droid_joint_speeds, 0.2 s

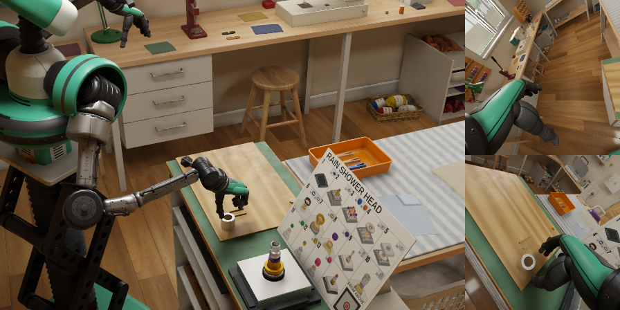R joints -45 18 47 125 52 -61 -17, 233 -482 89, -1 -1 -100, 99 -14 -1, 52, tips 15 13 125, 24 80 125, 6 81 125, -10 41 66, -22 39 59. L joints 77 35 -53 117 54 -108 62, 453 88 404, 0 0 -100, -100 0 0, 96, tips 15 12 123, 21 -106 124, 4 -106 125, -13 -107 122, -28 -104 102. Torso joints 389. Base. Camera -844 -1313 1189, 66 50 -56, 61 -80 0

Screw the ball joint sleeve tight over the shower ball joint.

[0.06, -0.04, -0.22, -0.08, -0.12, 0.12, -0.03, 0.46, 0.000, 0.000, 0.000, 0.000, 0.000, 0.000, 0.000, 0.000, 0.000, 0.000, 0.000, 0.000, 0.000, 0.000, 0.000, 0.00, 0.00, 0.00, 0.01, 0.00, 0.00, 0.00, 0.00, 0.000, 0.000, 0.000, 0.000, 0.000, 0.000, 0.000, 0.000, 0.000, 0.000, 0.000, 0.000, 0.000, 0.000, 0.000, 0.000, 0.000, 0.000, 0.00]
